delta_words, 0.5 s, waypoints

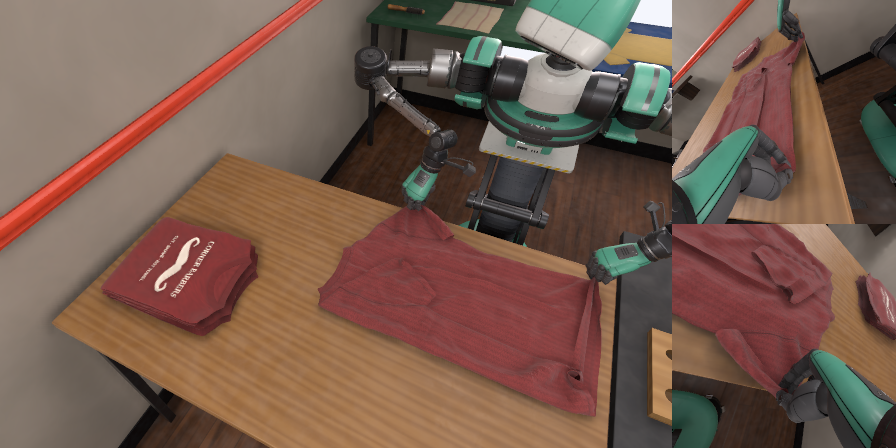R 233 903 896, 15 94 31, -68 33 -65, 0, tips 15 46 122, 17 59 126, 4 56 124, -13 52 122, -27 53 109. L 640 904 625, 1 100 1, 100 -1 -7, 0, tips 15 -42 122, 17 -54 124, 7 -45 63, -10 -43 56, -22 -42 51. Base. Camera 1746, -2 74 67, 100 3 0

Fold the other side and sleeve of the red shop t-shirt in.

R left 4 up 21 near 8 tipaway 1 ccw 2 tipright 1t504527485i503480491m501491496r500500500l500501500 L left 5 up 12 near 4 ccw 7 open 1t505471484i506528484m500500500r500501501l501501501 B500500500
